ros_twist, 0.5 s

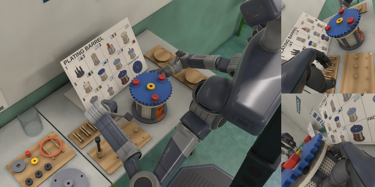R 456 -34 85, -39 91 -14, 92 39 0, 86, tips 15 -8 124, 21 93 126, 4 94 126, -13 93 122, -28 91 108. L 439 274 192, 1 -1 -100, -50 87 -1, 35, tips 15 -21 124, 24 -72 125, 6 -72 125, -10 -40 66, -21 -39 59. Base. Camera -102 819 1331, 37 -50 -78, -79 -61 2

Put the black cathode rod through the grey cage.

right_twist: {linear: {x: 0.000, y: 0.001, z: 0.000}, angular: {x: 0.00, y: 0.00, z: 0.00}}
right_gripper: {position: 0.072}
right_thumb: {thumb_x: 0.000, thumb_y: 0.000, thumb_z: 0.000}
right_index: {index_x: 0.000, index_y: 0.000, index_z: 0.000}
right_middle: {middle_x: 0.000, middle_y: 0.000, middle_z: 0.000}
right_ring: {ring_x: 0.000, ring_y: 0.000, ring_z: 0.000}
right_little: {little_x: 0.000, little_y: 0.000, little_z: 0.000}
left_twist: {linear: {x: 0.003, y: 0.150, z: -0.012}, angular: {x: 0.01, y: 0.01, z: 0.00}}
left_gripper: {position: 0.035}
left_thumb: {thumb_x: 0.000, thumb_y: 0.000, thumb_z: 0.000}
left_index: {index_x: 0.000, index_y: 0.000, index_z: 0.000}
left_middle: {middle_x: 0.000, middle_y: 0.000, middle_z: 0.000}
left_ring: {ring_x: 0.000, ring_y: 0.000, ring_z: 0.000}
left_little: {little_x: 0.000, little_y: 0.000, little_z: 0.000}
cmd_vel: {linear: {x: 0.000, y: 0.000}, angular: {z: 0.000}}
